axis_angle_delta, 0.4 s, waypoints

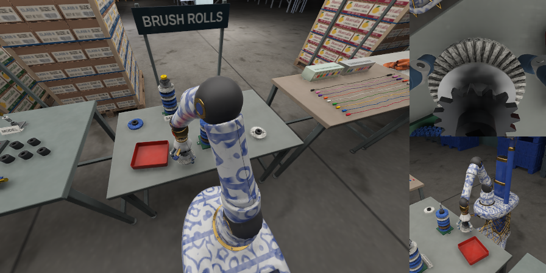R 439 114 70, 0 0 -100, 86 50 0, 98, tips 0 -58 147, 49 28 147, -49 27 146. Base. Head -17 50. Camera 14 129 724, 61 -19 -77, -29 -96 0

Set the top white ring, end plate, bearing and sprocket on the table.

position: 0.0 0.0 -4.8; rotation: 0.26 -0.96 0.09 0.3; gripper: 8.3; thumb: 0.0 2.7 -0.3; index: -3.8 -2.1 -0.9; middle: 4.0 -1.8 -1.0
base: 0.0 0.0 0.0
head: 0.1 -0.1
